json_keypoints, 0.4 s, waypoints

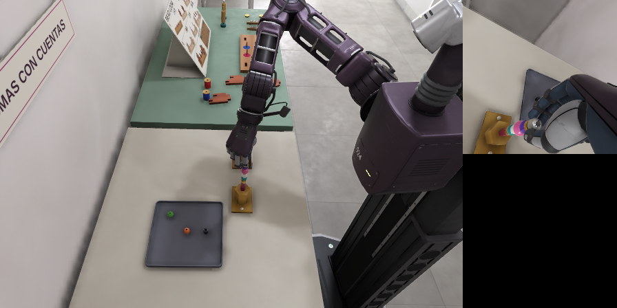R 395 -85 185, -7 -12 -99, 50 85 -14, 11, tips 13 27 105, 20 50 106, 5 51 105, -8 34 55, -18 33 50. Base. Camera 501 466 832, -8 -66 -74, -100 9 3
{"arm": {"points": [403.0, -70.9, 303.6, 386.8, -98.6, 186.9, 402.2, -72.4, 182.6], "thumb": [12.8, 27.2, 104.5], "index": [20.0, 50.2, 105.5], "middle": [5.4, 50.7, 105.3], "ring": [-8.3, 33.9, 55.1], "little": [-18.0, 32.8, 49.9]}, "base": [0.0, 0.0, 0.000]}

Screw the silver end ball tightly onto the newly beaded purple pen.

{"arm": {"points": [402.8, -69.8, 303.3, 389.3, -93.0, 185.9, 399.4, -76.0, 183.1], "thumb": [15.8, 49.2, 95.5], "index": [17.6, 38.0, 101.3], "middle": [4.2, 39.5, 100.5], "ring": [-8.3, 33.9, 51.7], "little": [-16.9, 32.8, 46.5]}, "base": [0.0, 0.1, 0.000]}
